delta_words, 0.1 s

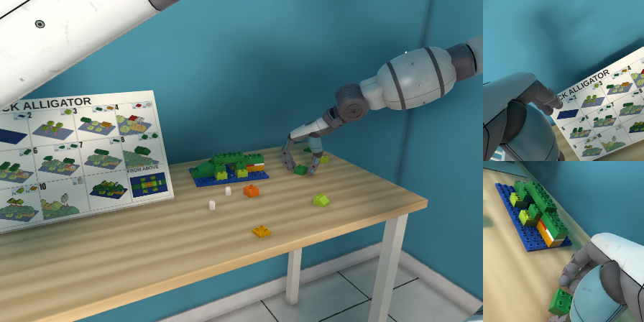R 191 435 1062, -4 100 2, -83 -5 55, 47, tips 21 25 153, 30 92 154, 5 92 154. L -412 66 672, 0 100 0, 53 0 -85, 119, tips 21 14 152, 30 -130 154, 6 -130 154. Base. Camera 1199, 0 37 93, 100 -1 0

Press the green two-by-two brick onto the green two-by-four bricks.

R right 0 close 17t500510500i500491500m500491500 L right 0 B500500500
